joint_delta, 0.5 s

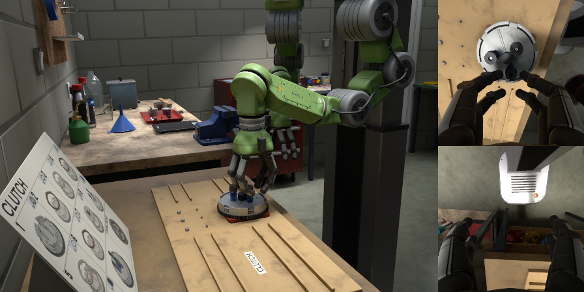R joints -48 -51 19 146 117 152 75, 149 -121 56, 0 0 -100, 0 100 0, 126, tips 18 -74 147, 18 74 147, -18 74 147, -18 -74 147. L joints 4 -34 82 65 61 -149 60, 427 224 89, -1 0 -100, -100 -6 0, 27, tips 19 22 146, 18 -21 146, -18 -16 145, -18 16 145. Torso joints 736. Base. Camera 819 993 430, -36 -90 -26, -92 38 -4

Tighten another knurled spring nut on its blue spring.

R500500500500500500500500 L499494536481521474502501t500500501i500500500m500494501r500506502 B500500500
